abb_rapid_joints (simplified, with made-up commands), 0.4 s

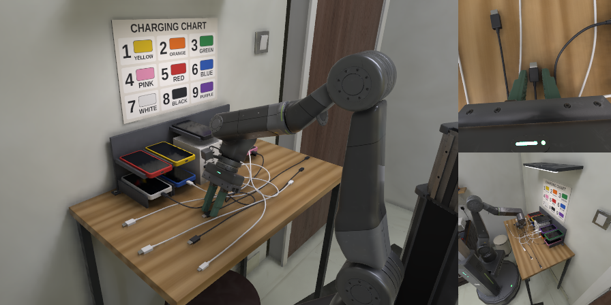R joints 57 19 91 32 69 -93, 331 -325 865, 45 21 -87, 42 -91 0, 24. Torso joints 258. Camera 550 414 1384, -31 -86 -41, -94 34 2
MoveAbsJ [57.5,19.2,90.6,31.8,69.2,-93.3], v10, fine, tool0;
g_MoveTo 24.2;
Set_torso [258.1];

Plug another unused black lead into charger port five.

MoveAbsJ [57.5,19.2,90.6,31.8,69.3,-93.4], v10, fine, tool0;
g_MoveTo 0.2;
